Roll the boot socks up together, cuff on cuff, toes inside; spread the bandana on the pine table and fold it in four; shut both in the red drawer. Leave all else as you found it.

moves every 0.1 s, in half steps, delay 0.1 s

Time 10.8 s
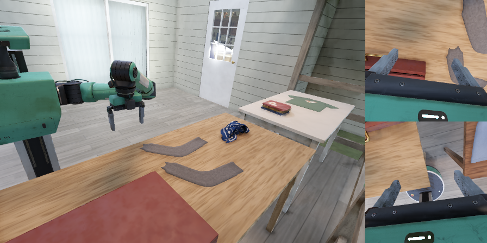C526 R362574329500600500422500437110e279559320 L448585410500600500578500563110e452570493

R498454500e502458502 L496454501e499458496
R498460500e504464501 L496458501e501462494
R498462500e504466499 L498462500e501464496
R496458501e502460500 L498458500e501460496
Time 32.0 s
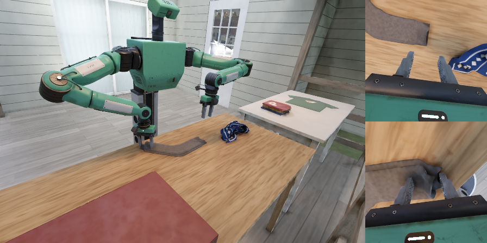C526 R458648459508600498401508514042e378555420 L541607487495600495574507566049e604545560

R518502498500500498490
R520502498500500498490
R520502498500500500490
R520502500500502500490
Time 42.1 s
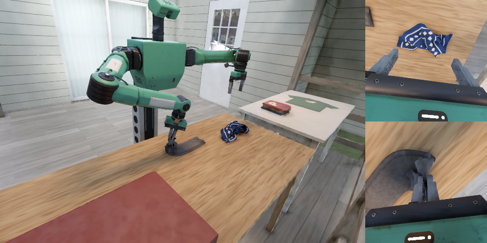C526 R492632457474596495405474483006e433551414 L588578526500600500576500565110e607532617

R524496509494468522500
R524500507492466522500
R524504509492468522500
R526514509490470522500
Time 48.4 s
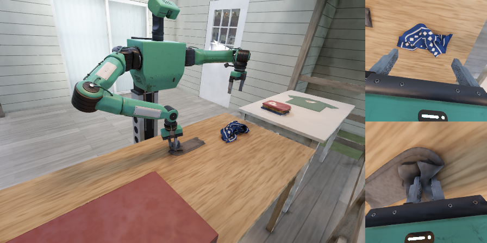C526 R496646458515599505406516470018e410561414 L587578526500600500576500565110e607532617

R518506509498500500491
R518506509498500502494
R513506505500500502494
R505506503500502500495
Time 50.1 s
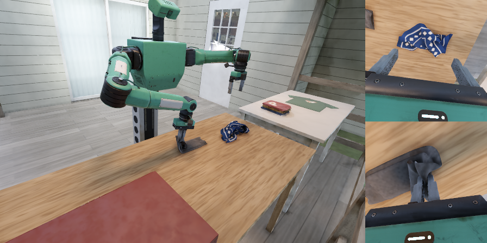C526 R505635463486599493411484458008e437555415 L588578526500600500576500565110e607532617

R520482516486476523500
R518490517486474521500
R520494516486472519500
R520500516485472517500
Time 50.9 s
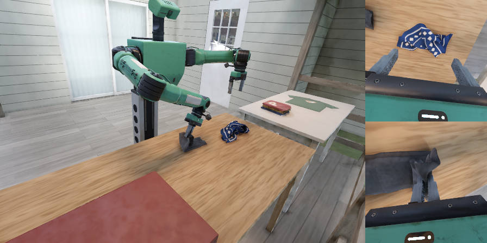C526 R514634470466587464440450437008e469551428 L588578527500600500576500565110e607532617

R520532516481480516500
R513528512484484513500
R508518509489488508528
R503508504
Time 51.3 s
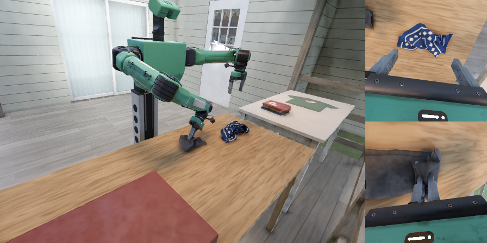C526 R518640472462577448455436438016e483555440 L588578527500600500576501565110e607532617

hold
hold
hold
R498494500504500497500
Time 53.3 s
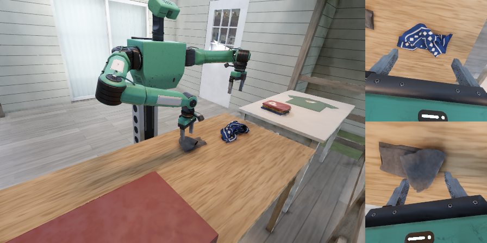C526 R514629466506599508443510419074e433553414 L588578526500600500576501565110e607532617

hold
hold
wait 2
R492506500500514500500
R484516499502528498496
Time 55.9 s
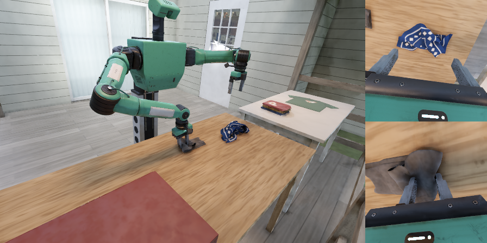C526 R511645466514599509420517442031e427564415 L588578527500600500576501565110e607532617

R510508510499500504490
R513508512498500502490
R513508514498500502490
R515506513498500500490
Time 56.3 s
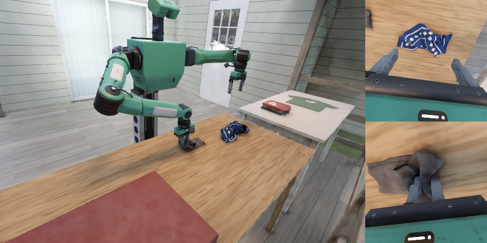C526 R513645468512599509420515442019e430564416 L587578526500600500576500565110e607532617

R515506513498500500493
R510506510498500500494
R505506505500500502495
R500508502500500502495
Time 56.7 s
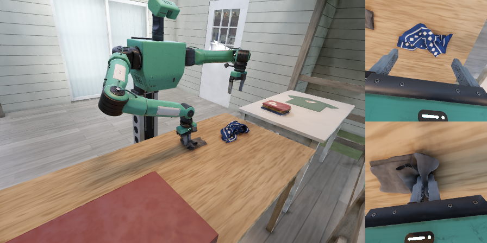C526 R516645470512599508420515442009e434565417 L587578526500600500576500565110e607532617

hold
hold
R491502494498500502500
R478498484495500505500
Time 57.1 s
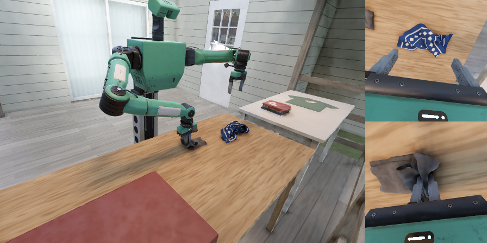C526 R516645470512599509420515442009e434565417 L587578527500600500576500565110e607532617

R458494466493500506500
R436490446493500507500
R418492429
R411496422
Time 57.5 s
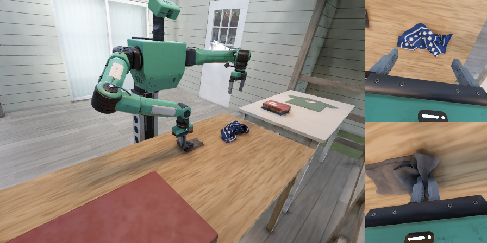C526 R505643460508600505419509442009e422560414 L588578527500600500576501565110e607532617

R410498418
R410498420
R410500420e397472507
R410500420e402470512
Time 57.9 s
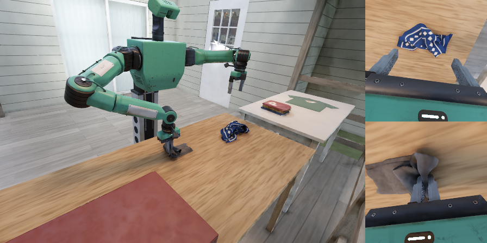C526 R488643445508600505419509442009e404557414 L587578526500600500576501565110e607532617

R410500420
R412500420
R413500424
R418500427
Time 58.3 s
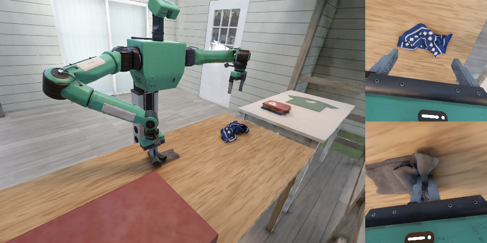C526 R468643426508600505419509442009e379550419 L587578526500600500576500565110e607532617

R433500442
R455500458
R478492480497500505500
R495484495494500509500
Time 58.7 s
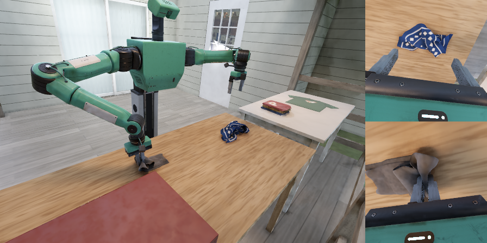C526 R458643417507600505419508442009e370548422 L587578526500600500576500565110e607532617

R510470508487500517500e533490483
R519458514482500524500e556488474
R529452521479500529500e577488468 Le501508494
R531456524478500531500
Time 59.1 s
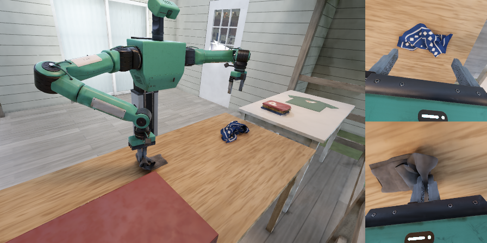C526 R460637418494600495419493442009e376547420 L587578526500600500576500565110e607531617

R534466528476500533500
R537478529476498533500
R539494531476498533500
R539508531476500531500
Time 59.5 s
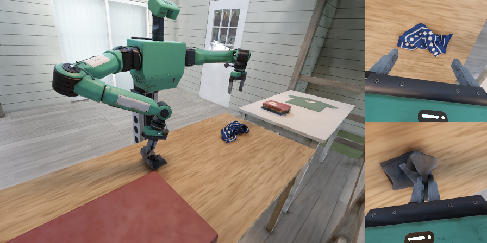C526 R468631424472594479424465445009e396546413 L587578526500600500576500565110e607533617

R537522529478500531500
R534532528477500529500
R527532521482500524500
R518526517487500517527
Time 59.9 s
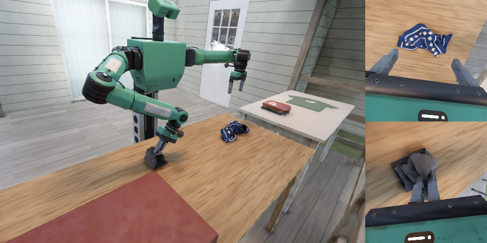C526 R477637430451579464435439454008e428553413 L588578526500600500576500565110e607533617

R508514509
R501506504498500502500
hold
hold
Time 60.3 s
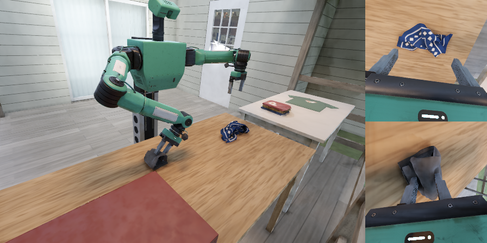C526 R478639431448576462438435456035e432555414 L587578526500600500576500565110e607533617

hold
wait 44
R498498500500500500503
R496494501501500496500
R496488499504500491506
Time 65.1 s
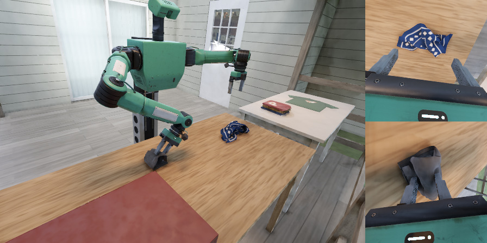C526 R478639431448577462438436455038e432555414 L588578526500600500576500565110e607533617

R493478497511500483500
R491468496518500476508
R489462494523500471500
R488460492524500469507
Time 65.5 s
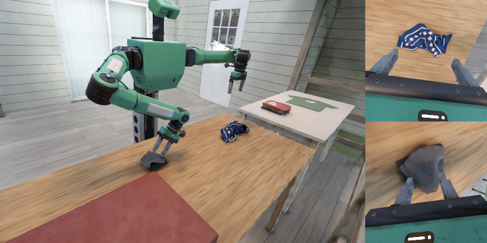C526 R477635431457584468432446451052e423551412 L588578526500600500576501565110e607533617

R486462493524500469500
R484464491524500467507
R486468491524500467500
R484468491524500467506
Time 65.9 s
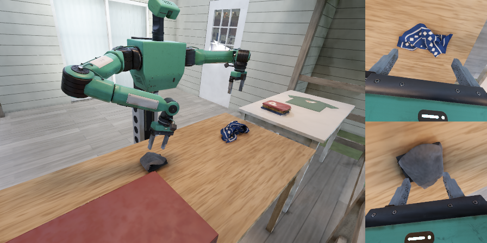C526 R474626429481597486421476443066e396545413 L587578526500600500576501565110e607533617

R484468491522500469500
R484468491522500469503
R489474494518500476500
R491480496513500483500
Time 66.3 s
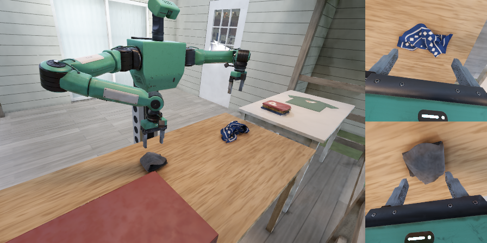C526 R472621427500600500419500441075e381544417 L587578526500600500576500565110e607533617

R496488499506500491500
hold
hold
R517500511500500502494 L498500502500486500500
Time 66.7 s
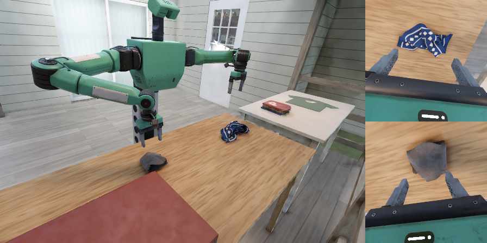C526 R471618426509599506420510441075e374543420 L587578526500600500576500565110e607533617

R540502525498500502473e553500479 L498502502500470500500
R572502543e590502470 L498504502500448500500
R597504556498500502491e613506465 L498508502500430500481
R616506566498500502500e638514468 L498512502500418500500
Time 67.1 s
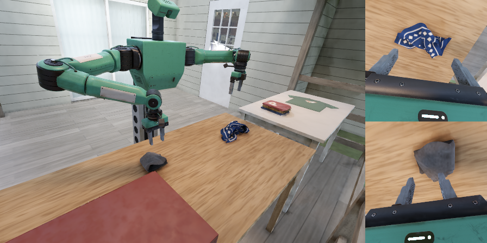C526 R478618430508600505419509441048e384543416 L587578526500600500561500579110e607532617

R620506569e651518480 L498514500500414500460
R623506571498498500500e651514490 L494518501500410498466
R623508573498498500500 L493526504500408498471
R623508571 L493528504500410500500
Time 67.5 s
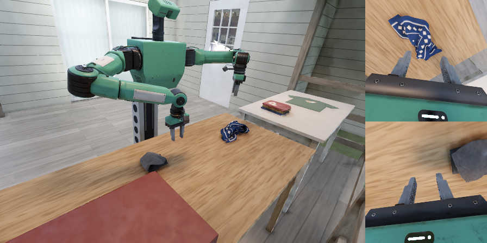C526 R503620444506600504420507441040e414546412 L587582526500600500504500600057e607533617

R623510573498500500500 L493532504500410500500e502506498
R623512571 L492536502500410500500e501504496
R625514571 L492538502498408500500
R623518571500500500500 L490540502498408500500
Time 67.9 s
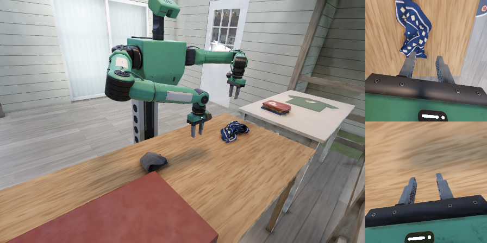C526 R529622459505600503420505441040e445549416 L586589527500600500443500582041e607534617

R622516569498500500500 L490540502500408498500
R620520567 L490544502500410500500
R617526564498498500500 L490546500498410500500e503510493
R610536561 L490548500498410500500
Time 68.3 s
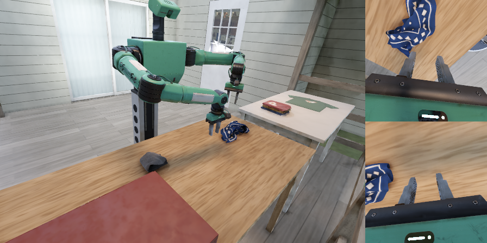C526 R558627475503600503420504441040e477556435 L585599527500600499403500523041e607539617

R599542555498500500500 L490548500500410500500
R573538540498500498500 L490548502500408500500
R546530523 L490548502500408500500
R518516507 L490548500500410498500
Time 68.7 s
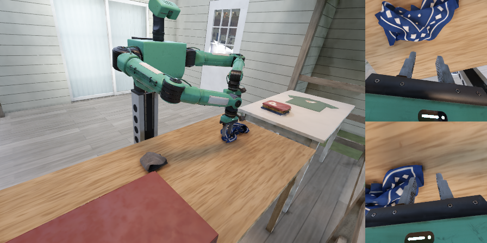C526 R576635485501600502420502440040e490560449 L584609527500600499406500466041e607541616

L490548500500410498500
L490548500498410500500e500516492
R498498498500500500500 L492546502498410500500
L494544501498410500500
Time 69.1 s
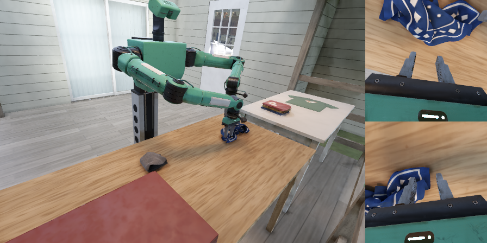C526 R578637486502600501420503440040e492561452 L582619527501600499446499416041e607546615

L495544503498410500500
L494542501498408500500
L492538500500410500500
L494534499500414500500e500518488
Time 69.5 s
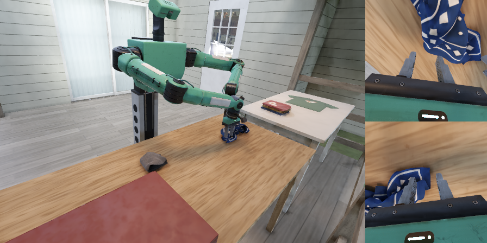C526 R579637486502600501420502440040e492561452 L582629527501600498508498400041e607551614

L496530501498420500500
L496522501498438500500
L496514501498458500500
L496506501500480500500
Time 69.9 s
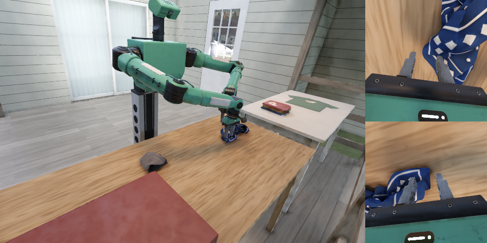C526 R579637486502600501420502440040e492561452 L581636527502600498560497420041e606555613

hold
L498498500500500500500
hold
hold
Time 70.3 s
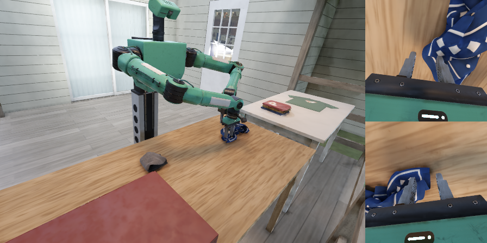C526 R579637486502600501420502440040e492561452 L581637527501600498567497425041e606556613

hold
hold
R496498499
hold
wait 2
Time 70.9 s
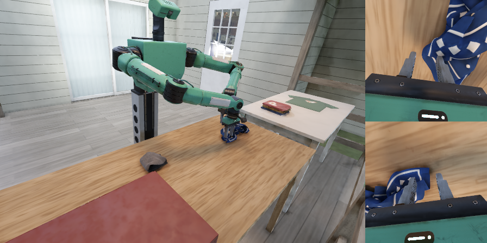C526 R578637486502600501420502440040e492561452 L581637527501600498567497425041e606556613

R498510500 L498510500
R498522502 L498522500
R496528503 L498528502
R496526503 L498526502
R496516501 L498516500
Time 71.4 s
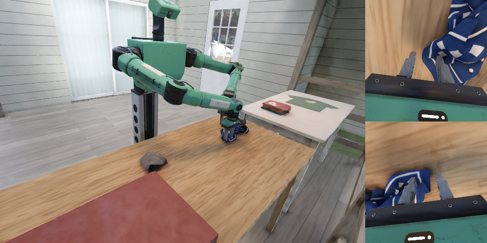C526 R578642486502600501420502440040e492564453 L581641527501600498567497425041e606558613

hold
hold
hold
hold
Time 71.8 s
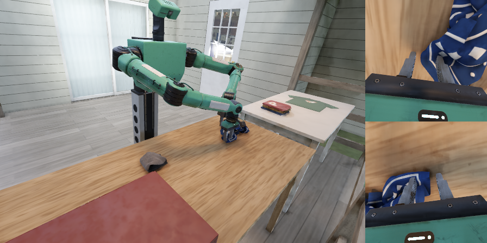C526 R578643486502600501420502440040e492565453 L581643527501600498567498425041e606558612

R498502500 L498502500
R498522500 L496520501
R496540501 L496536501
R496536501 L498532500
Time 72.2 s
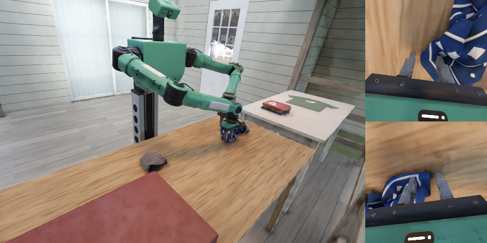C526 R578645486502600501420503440040e493566454 L581645527501600498567497425041e606559612

R498516500 L498516500
R496514501
R496510499498500502493 L498508500500500500493
R498506500 L500506500
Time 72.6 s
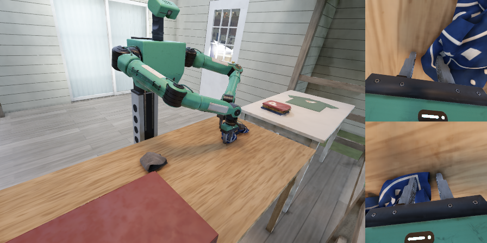C526 R578648487503600501420503440040e493567455 L581648527502600498566497425041e606560611

R498506500500500502491 L502504498500500500489
R498504500
R496504499498500502490 L500502500500500502490
R498504500498500502490 L500502500500500500490
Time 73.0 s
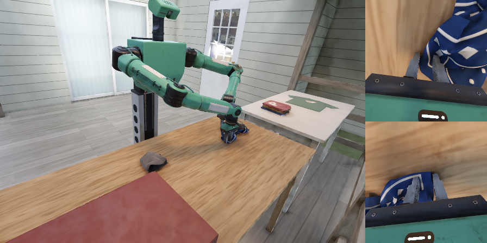C526 R579648487503600502420503440020e493567455 L581648527502600498566497425018e606561611

R498504500500500500491 L500502500500500500492
R498504502500500500491 L500502500502500500492
R498502500498500500494 L500504500
R500504500498500502495 L500504500500498500495
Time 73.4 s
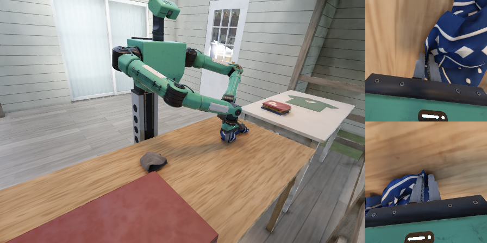C526 R579648487503600501420503440010e493567456 L582648526502600498566497425006e606561611

R500504500 L500504500
L500504500
hold
hold
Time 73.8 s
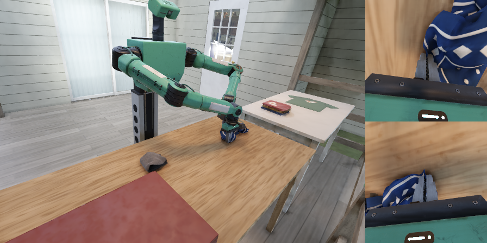C526 R580648487502600501420502440003e494567457 L582647526502600498567497426002e606561611

R495484495502506500500 L501484494
R493460487502514500500 L503460485
R488426470500524500500 L504426471502502500500
R481400455500534500500 L505400456
R473384438500542500500 L508386437e513464454
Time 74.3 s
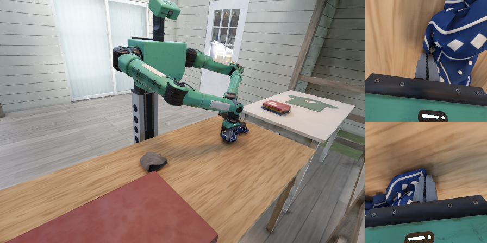C526 R579641485502600501415502447002e492563452 L583640523502600498567497426002e606558610

R470386424500544502500 L512388426e514460436
R468390415500544502500 L514390418500500502500
R466396411500542502500 L515396413
R465396407500542500500 L516398409
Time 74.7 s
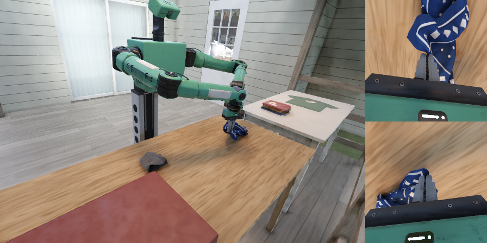C526 R573615467502600501402502479002e482548437 L586615507501600499566498425002e609549595

R462398406502540500500 L516400407502500500500
R462402404500538502500 L515402405
R462406404500538502500 L515404403
R464406403500538502500 L515408405500502498500
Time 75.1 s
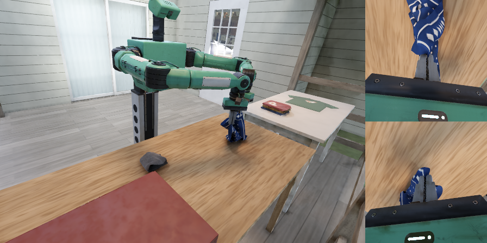C526 R566597450502600501400502504002e474539430 L589597490500600500566500425002e609544580

R461404400500540502500 L517404405
R462404402500540502500 L515404405
R462402404500542500500 L515402405500500500500e463448397
R462402406498544500500 L516402407e455444397
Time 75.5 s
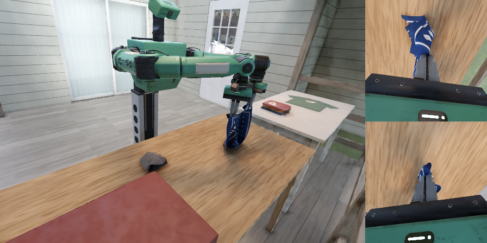C526 R558575427501600501407500536002e463527424 L593575467500600500565500424002e603532556

R465398407498548500500 L516400409e445438401
R467400419500548502500 L512400420e440444406
R472400432500546502500 L513400432500500498500
R481420455498536500500 L507420456
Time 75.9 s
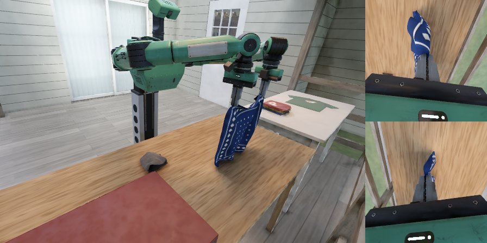C526 R552557410501600501421500562002e460519424 L596557451499600500565501424002e594523542

R489446474498526500500 L505446476
R494472489 L504472491
hold
hold
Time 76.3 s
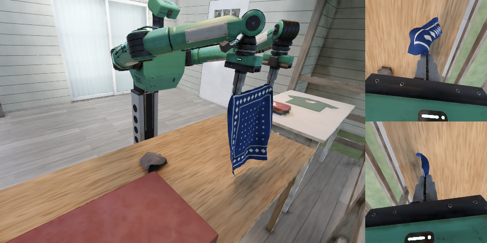C526 R549544403501600501435500576002e461513426 L598544444500600500565501424002e586515533

hold
R498498502
hold
hold
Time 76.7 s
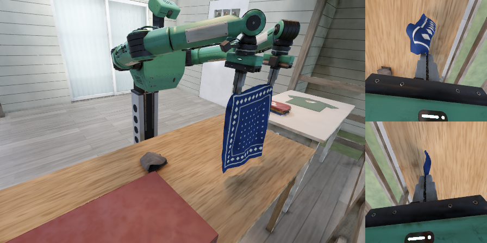C526 R549545403500600501435500576002e461513426 L598545444500600500565501424002e586515533

L499498504
hold
hold
hold
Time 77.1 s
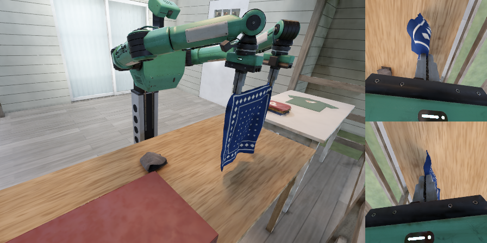C526 R549544403500600501435500576002e461513426 L598545444500600500565501424002e586515533

hold
hold
hold
hold
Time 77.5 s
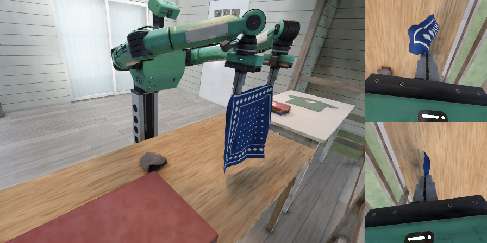C526 R550545403500600501435500576002e461513426 L598545444500600500565501424002e586515533

hold
hold
hold
hold
